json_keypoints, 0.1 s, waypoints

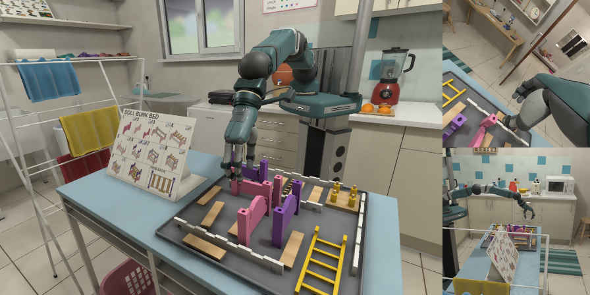R 651 526 228, -3 4 -100, 81 59 0, 42, tips 15 18 124, 21 75 125, 4 76 125. Base. Camera 850 930 462, -32 -87 -37, -93 36 -4
{"arm": {"points": [655.2, 520.9, 347.4, 625.9, 507.9, 227.7, 676.1, 544.5, 227.6], "thumb": [15.1, 18.5, 124.2], "index": [21.1, 75.4, 125.2], "middle": [4.1, 75.7, 125.2]}, "base": [0.0, 0.0, 0.000]}

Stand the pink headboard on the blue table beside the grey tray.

{"arm": {"points": [656.1, 520.6, 324.2, 625.9, 508.2, 204.7, 676.2, 544.3, 204.2], "thumb": [15.3, 18.6, 124.3], "index": [21.1, 75.6, 125.2], "middle": [4.2, 75.9, 125.3]}, "base": [0.0, 0.0, -0.001]}
